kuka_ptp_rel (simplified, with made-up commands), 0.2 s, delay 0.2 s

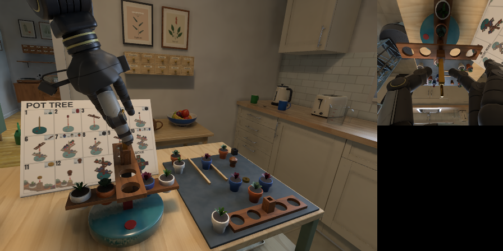R joints -55 48 -45 85 15 69 26, 704 251 252, -6 -35 -94, 97 -25 4, 39, tips 0 -31 176, 30 107 170, 0 31 178, -30 112 167. Torso joints 615. Camera 285 389 399, 75 -59 -29, -60 -80 5

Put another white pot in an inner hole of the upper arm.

PTP_REL {A1 -0.78, A2 -2.40, A3 -2.03, A4 6.56, A5 1.80, A6 -2.98, A7 1.74}
GRIP(64.1)
SET_thumb({thumb_x 0.0, thumb_y -1.6, thumb_z 0.0})
SET_index({index_x 0.0, index_y 1.9, index_z -1.1})
SET_middle({middle_x 0.0, middle_y 1.0, middle_z 0.0})
SET_ring({ring_x 0.0, ring_y 2.0, ring_z -2.7})
